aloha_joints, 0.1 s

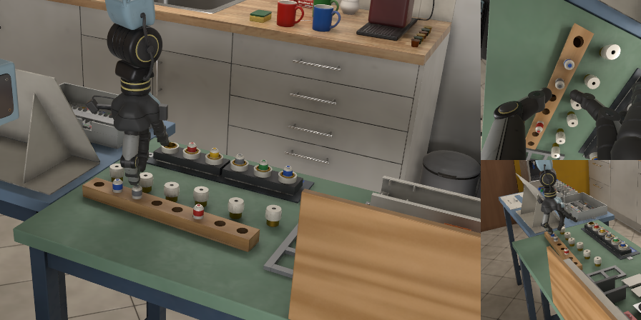R joints -5 55 -2 117 20 6 -39, 611 36 99, 4 1 -100, 91 40 4, 33, tips 0 -29 176, 30 124 157, 0 28 178, -30 122 160. Torso joints 784. Camera -410 -792 742, 79 45 -43, 51 -86 5
[-0.087, 0.958, -0.031, 2.039, 0.340, 0.113, -0.682, 0.22, 0.000, -0.029, 0.176, 0.030, 0.124, 0.157, 0.000, 0.028, 0.178, -0.030, 0.122, 0.160, 0.784]

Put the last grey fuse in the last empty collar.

[-0.084, 0.958, -0.030, 2.041, 0.337, 0.117, -0.685, 0.22, 0.000, -0.030, 0.176, 0.030, 0.124, 0.157, 0.000, 0.028, 0.178, -0.030, 0.126, 0.156, 0.784]
